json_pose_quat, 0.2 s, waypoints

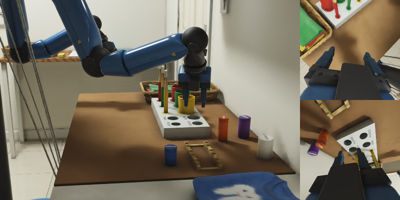R 398 -534 119, 30 29 -91, -69 73 0, 43. L 377 -58 141, 8 -57 -82, -99 -15 0, 94. Base. Camera -384 -1379 447, 56 78 -27, 81 -58 0
{"right": {"position": [0.398, -0.534, 0.119], "rotation": [0.198, -0.362, 0.907, 0.078], "gripper": 0.043}, "left": {"position": [0.377, -0.058, 0.141], "rotation": [0.197, 0.725, -0.620, 0.226], "gripper": 0.094}, "base": [0.000, 0.000, 0.000]}

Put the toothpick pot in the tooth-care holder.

{"right": {"position": [0.411, -0.564, 0.117], "rotation": [0.129, -0.375, 0.916, 0.051], "gripper": 0.048}, "base": [0.000, 0.000, 0.001]}
